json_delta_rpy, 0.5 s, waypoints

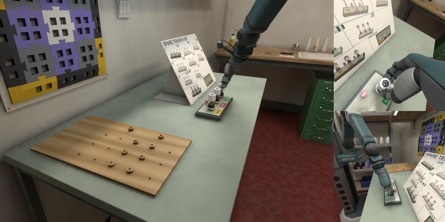R 405 -538 84, 30 23 -92, -2 -97 -25, 19, tips 11 30 124, 23 64 125, 7 65 126. Base. Camera 316 395 375, 32 -85 -42, -93 -36 0

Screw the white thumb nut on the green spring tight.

{"arm": {"position": {"x": 0.8, "y": 1.1, "z": -2.8}, "rotation": {"roll": 0.3, "pitch": -3.9, "yaw": -6.8}, "grip": 0.29, "thumb": {"thumb_x": 0.0, "thumb_y": -5.3, "thumb_z": -0.2}, "index": {"index_x": 0.0, "index_y": 4.6, "index_z": 0.0}, "middle": {"middle_x": -0.4, "middle_y": 4.4, "middle_z": 0.1}}, "base": {"forward": 0.1, "left": 0.0, "turn_left": 0.0}}
